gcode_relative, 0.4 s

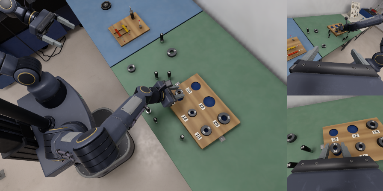R 597 -257 80, 76 -9 -65, -12 -99 0, 37. L 307 154 311, 53 -69 -49, -70 -68 22, 110. Base. Camera 364 -525 925, 10 38 -92, 83 -53 -13

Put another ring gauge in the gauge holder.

T1 G91 G1 X-0.4 Y-5.6 Z-23.9 A0.8 B5.6 C0.4 S0.0
